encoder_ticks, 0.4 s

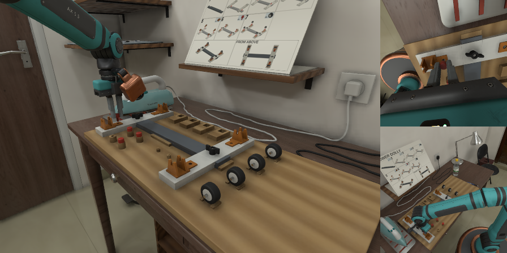R joints -60 -4 117 0 67 128, 327 458 837, 0 0 -100, 93 37 0, 16. Camera 315 -322 1084, 32 87 -38, 94 -35 -2
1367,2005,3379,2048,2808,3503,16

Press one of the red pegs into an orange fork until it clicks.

1366,2006,3383,2045,2803,3505,0
